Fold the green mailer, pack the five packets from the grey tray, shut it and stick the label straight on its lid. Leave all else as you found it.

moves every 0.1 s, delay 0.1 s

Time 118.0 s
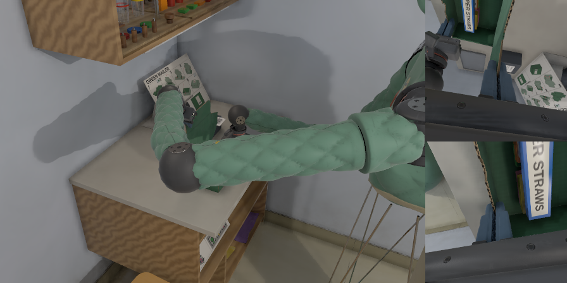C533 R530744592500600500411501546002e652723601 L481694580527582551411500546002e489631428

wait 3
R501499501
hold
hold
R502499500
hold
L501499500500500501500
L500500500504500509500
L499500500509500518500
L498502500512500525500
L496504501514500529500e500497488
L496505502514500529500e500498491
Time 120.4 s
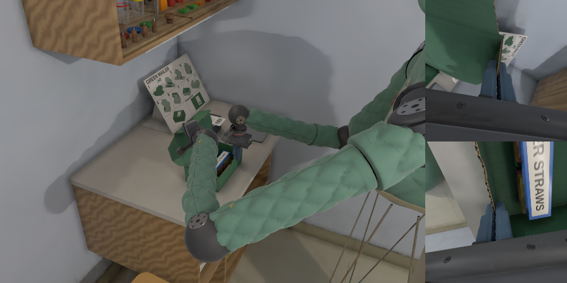C533 R531744592500600499411500546002e652723602 L475701583459528587470406516002e504672410

L495510503509499518500
L495509503509499516500
L496509502508499514500
L496507502506499512500
R502499500 L497506502505498510500
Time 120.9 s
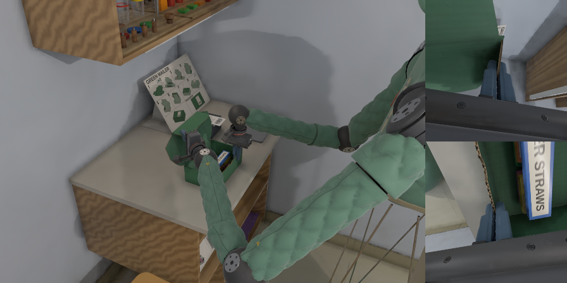C533 R530744592500600500412500547002e652723601 L473705585456497590502400498002e529705414

L497505502505498509500
L500501500502498503500
L503498497498498495500e469477488
L504496495496498491500
L505496494495499490500
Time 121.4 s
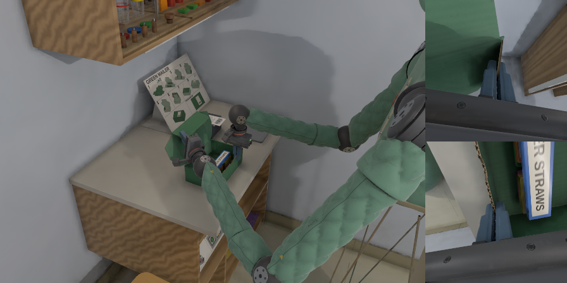C533 R531744593500600500412500547002e652723601 L472706586455489589511401494002e543717419

L506495494495500490500
L507495495494501490500e465463490
L508494495494501488500e469464493
L512491494492501484500e466458493
L514489492490501480500e463451494
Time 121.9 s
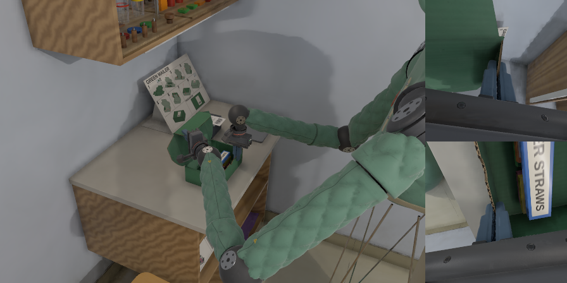C533 R531744593500600500412500547002e652723601 L475703584453506588493400503002e521696410

L515489492488501478500e461444496
L516489491488501476500
L515490492489501477500
L510494494493501486500
L505498498498501495500
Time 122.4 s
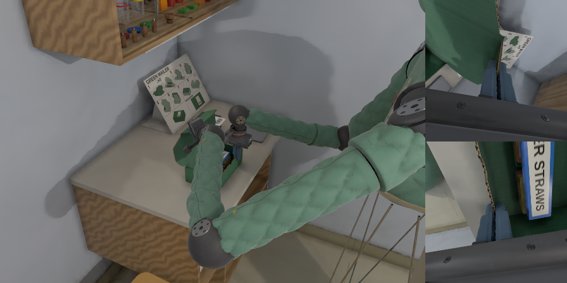C533 R531744592500600500412500547002e652723602 L482699580461537584460411521002e503668408

hold
hold
L501498500500500500500
hold
hold
hold
